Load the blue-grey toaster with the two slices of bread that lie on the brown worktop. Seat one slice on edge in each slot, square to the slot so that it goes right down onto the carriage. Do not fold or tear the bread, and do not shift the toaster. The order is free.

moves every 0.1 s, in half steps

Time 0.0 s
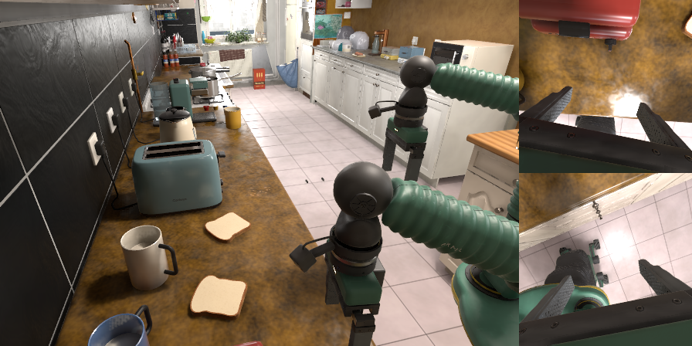C527 R589606434500600500492500600110e659562408 L535624339500600500493500600110e603589322

R503496497 L503498497
B501498500
B503492500
B505485500
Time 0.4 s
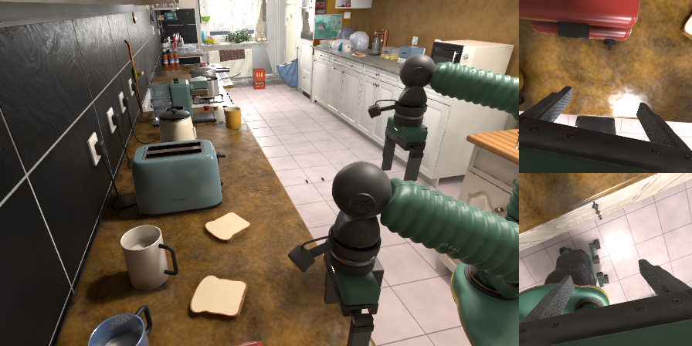C527 R589606435500600500492500600110e659562410 L534624339500600500493500600110e603590323

B507477500
B510469500
R500502514 B512462500
B514457500
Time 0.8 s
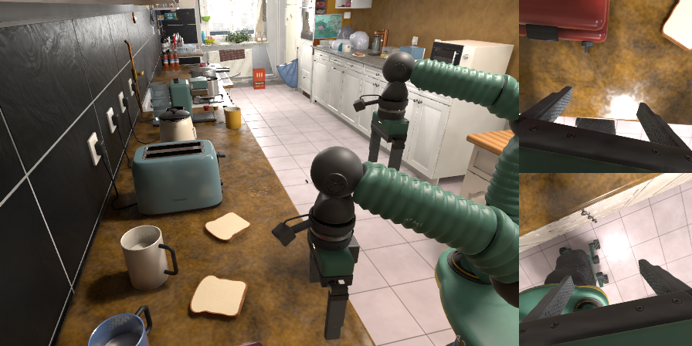C527 R583606450500600500492500600110e653562423 L528624354500600500493500600110e597590337

B516452500
B518447500
B519443500
B520440500
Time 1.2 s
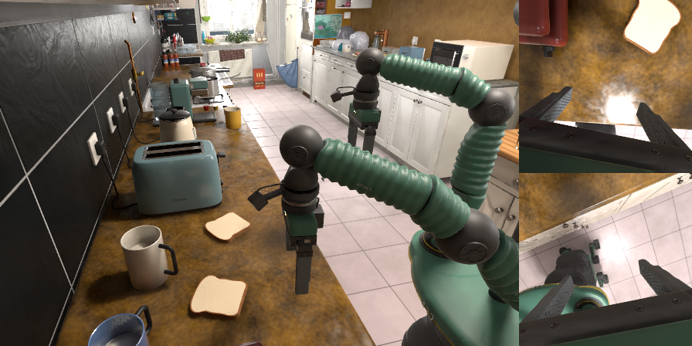C527 R572606474500600500492500600110e644562446 L518624378500600500493500600110e588590359

B520437500
B521436500
B521435500
B521435500
